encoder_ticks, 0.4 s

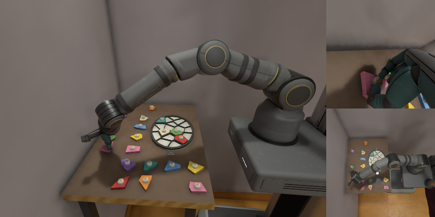R joints -3 62 19 61 116 -59 -78, 642 46 875, 0 0 -100, 57 -82 1, 6, tips 14 24 90, 15 50 92, 6 37 59. Torso joints 578. Base. Camera 383 513 1289, 9 -88 -47, -99 -10 -1
2011,2756,2270,2745,3373,1372,1155,6,14,24,90,15,50,92,6,37,59,578,0,0,2048

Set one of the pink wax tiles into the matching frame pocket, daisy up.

2122,2528,2249,3093,3317,1561,1153,3,14,26,90,15,47,91,6,37,57,578,0,0,2048
